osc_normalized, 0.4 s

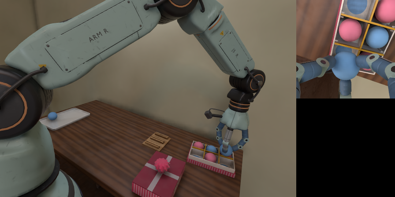R 460 -348 99, 0 1 -100, 99 -11 0, 33, tips 0 -24 146, 22 12 147, -21 12 147. Base. Camera -124 -356 435, 80 50 -33, 55 -83 7

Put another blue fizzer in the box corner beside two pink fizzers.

[0.012, -0.066, -0.051, -0.002, 0.002, 0.009, 0.74, 0.000, 0.000, 0.000, 0.000, 0.000, 0.000, 0.000, 0.000, 0.000, 0.000, 0.000, 0.000]
